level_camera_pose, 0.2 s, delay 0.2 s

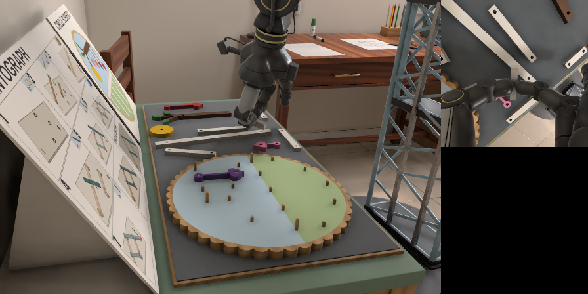R 77 302 811, -10 96 26, 49 -18 85, 3, tips 0 -15 158, 30 109 169, 0 11 160, -30 108 169. Camera 1123, 1 42 91, 100 -2 0
R519576453490596526549482585003t500500500i500500500m500500500r500500500

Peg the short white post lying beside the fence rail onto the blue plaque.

R517574462495598517561489579000t500501499m500497498
